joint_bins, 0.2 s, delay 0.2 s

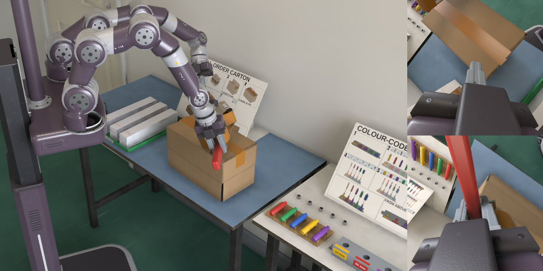R joints 15 18 44 90 -5 9 108, 484 -305 1017, 31 -10 -94, -83 46 -32, 26. L joints 0 61 12 55 -138 -70 27, 563 50 1037, -16 -62 -77, -77 56 -29, 0. Torso joints 833. Base. Camera -119 -1647 2014, 32 78 -54, 93 -37 0

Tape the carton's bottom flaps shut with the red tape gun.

141 151 115 106 129 160 153 0 128 128 128 128 128 128 128 1 128 128 128 128
